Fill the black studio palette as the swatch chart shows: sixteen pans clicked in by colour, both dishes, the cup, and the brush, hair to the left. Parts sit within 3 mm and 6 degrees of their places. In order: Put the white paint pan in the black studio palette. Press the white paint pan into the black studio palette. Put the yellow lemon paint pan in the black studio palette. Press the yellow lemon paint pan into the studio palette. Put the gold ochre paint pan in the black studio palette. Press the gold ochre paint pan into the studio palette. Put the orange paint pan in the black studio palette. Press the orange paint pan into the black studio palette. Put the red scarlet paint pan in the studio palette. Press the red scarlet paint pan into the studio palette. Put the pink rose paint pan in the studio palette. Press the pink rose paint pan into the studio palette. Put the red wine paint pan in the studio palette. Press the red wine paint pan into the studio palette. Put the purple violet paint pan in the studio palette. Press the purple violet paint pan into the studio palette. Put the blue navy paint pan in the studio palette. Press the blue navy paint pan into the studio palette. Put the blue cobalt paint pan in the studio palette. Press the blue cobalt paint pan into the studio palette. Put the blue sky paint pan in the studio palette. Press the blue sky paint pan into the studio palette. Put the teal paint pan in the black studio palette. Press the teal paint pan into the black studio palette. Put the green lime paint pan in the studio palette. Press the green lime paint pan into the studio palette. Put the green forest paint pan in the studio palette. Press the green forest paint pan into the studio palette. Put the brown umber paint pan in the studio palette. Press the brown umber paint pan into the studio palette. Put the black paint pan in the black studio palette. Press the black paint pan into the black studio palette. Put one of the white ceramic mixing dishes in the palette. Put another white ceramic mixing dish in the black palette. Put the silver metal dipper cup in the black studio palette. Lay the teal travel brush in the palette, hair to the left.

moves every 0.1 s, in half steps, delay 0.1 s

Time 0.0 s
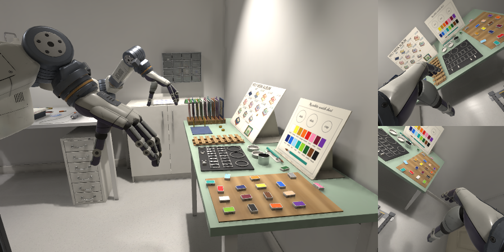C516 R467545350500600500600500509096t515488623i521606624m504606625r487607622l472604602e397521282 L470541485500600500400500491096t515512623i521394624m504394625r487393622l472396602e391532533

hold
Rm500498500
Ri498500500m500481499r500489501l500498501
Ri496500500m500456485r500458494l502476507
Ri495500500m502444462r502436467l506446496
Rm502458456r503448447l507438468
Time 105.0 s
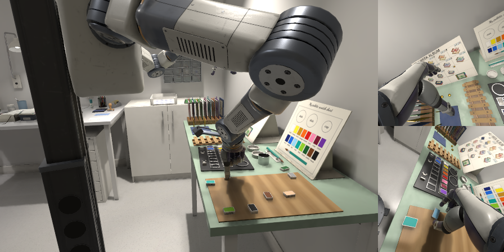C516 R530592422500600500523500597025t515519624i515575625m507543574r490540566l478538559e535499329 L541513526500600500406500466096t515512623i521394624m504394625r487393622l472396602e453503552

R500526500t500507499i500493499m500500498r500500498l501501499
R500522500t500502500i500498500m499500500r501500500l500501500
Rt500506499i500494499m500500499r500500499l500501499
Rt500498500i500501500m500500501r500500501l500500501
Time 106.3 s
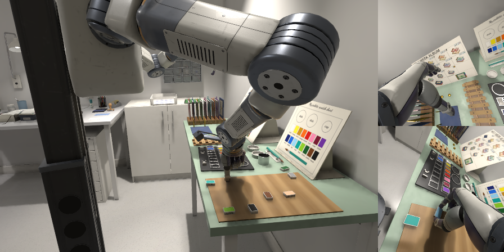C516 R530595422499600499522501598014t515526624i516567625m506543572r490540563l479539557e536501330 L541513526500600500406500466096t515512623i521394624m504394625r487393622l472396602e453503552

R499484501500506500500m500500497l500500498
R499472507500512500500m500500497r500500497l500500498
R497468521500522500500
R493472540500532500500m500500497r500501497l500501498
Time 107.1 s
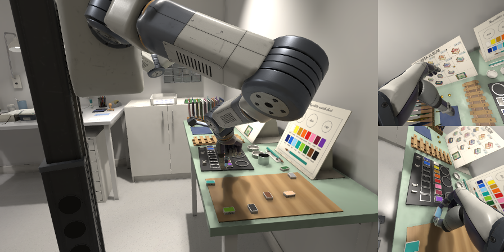C516 R529588432499600499549501587014t515527624i516567625m506543565r490541558l479541552e535509335 L541513526500600500406500466096t515512623i521394624m504394625r487393622l472396602e453503552

R491500557501536499500
R491500557499536499500
R489500556499536499500m500501499r500502499l500501499
R489500556500536500500
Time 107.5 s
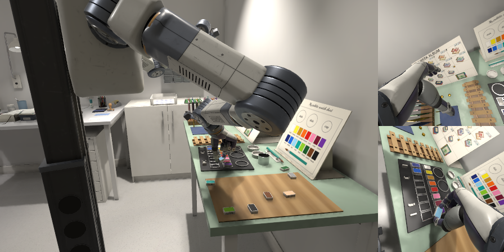C516 R527588444499600499571501571014t515527624i516567625m506544563r490542556l478541552e535519349 L541513526500600500406500466096t515512623i521394624m504394625r487393622l472396602e453503552

R491500557500536500500
R491500557500536497500e483536583
R491500557500536497500e480530583
R491500557500538500500e475530583
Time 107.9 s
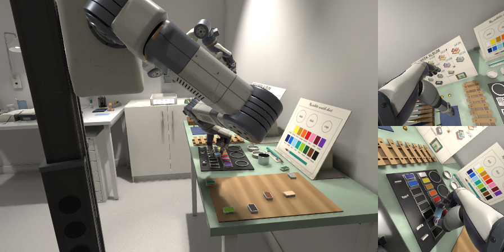C516 R525588455499600499587501550015t515527624i516567625m506545563r490543556l478542551e531528365 L541513526500600500406500466096t515512623i521394624m504394625r487393622l472396602e453503552

R491502557500538500500e469528583
R491502557499536499500
R489504556499536499500
R491508551500536500500
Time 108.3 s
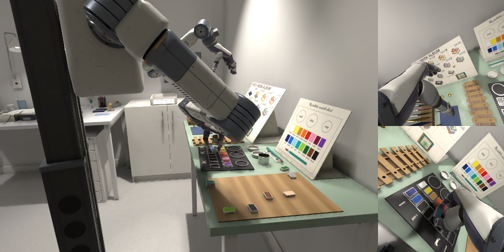C516 R523588468499600499597501525015t515527624i516567625m506545563r490543556l478542551e525534382 L541513526500600500406500466096t515512623i521394624m504394625r487393622l472396602e453503552

R492514541501530499500
R495520526501522499500
R498514511500512500500
hold
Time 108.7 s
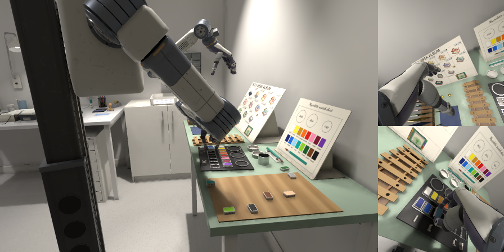C516 R521591476500600500600500503015t515527624i516567625m506545563r490543556l478542551e517537395 L541513526500600500406500466096t515512623i521394624m504394625r487393622l472396602e453503552

hold
hold
R500504500
R501508501500502500500
